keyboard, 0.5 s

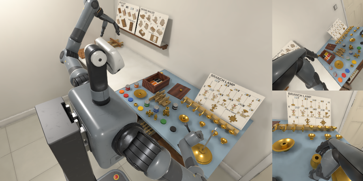R 449 938 654, -12 87 48, 97 0 24, 61, tips 17 8 124, 27 85 125, 6 85 125, -13 40 67. L -162 380 1072, 1 100 0, -90 1 -43, 96, tips 17 13 122, 29 -106 123, 6 -107 125, -18 -107 121. Base. Camera 966, 3 63 77, 100 -5 0

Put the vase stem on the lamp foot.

R> f2 x12 thumb 0 8 0 index -1 -8 0 middle 0 -9 0
